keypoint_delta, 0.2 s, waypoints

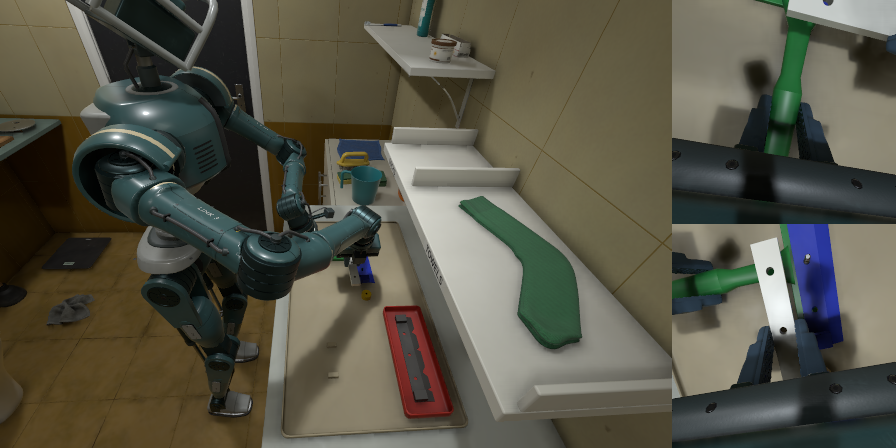R 82 639 614, -4 95 30, 99 1 12, 23. L -9 681 675, 41 91 5, 10 1 -100, 26. Base. Camera 704, 3 63 77, 100 -5 0

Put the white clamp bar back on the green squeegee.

R518501541523500503477500498 L500500500498500526503500474 B500500500
